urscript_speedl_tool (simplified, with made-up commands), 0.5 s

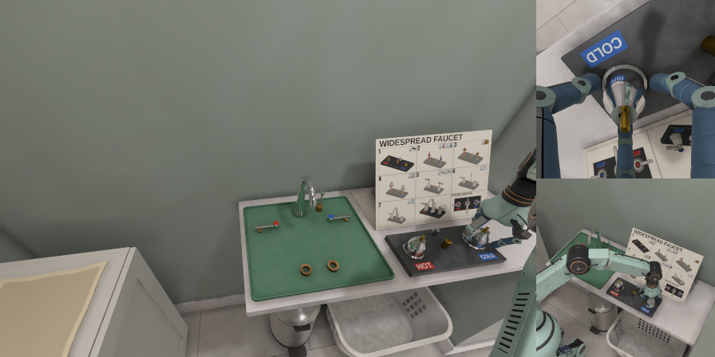R 632 548 406, 0 100 0, -64 0 77, 58, tips 0 -37 147, 32 18 146, -32 18 146. Base. Camera 604, 0 63 78, 100 0 0

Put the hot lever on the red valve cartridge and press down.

speedl(in_tool([0.042, 0.025, -0.125, 0.00, 0.00, -0.07]), a=5)
rq_move(150)
set_thumb([0.000, 0.000, 0.000])
set_index([0.000, 0.000, 0.000])
set_middle([0.003, 0.000, 0.000])
set_base([0.000, 0.000, 0.000])
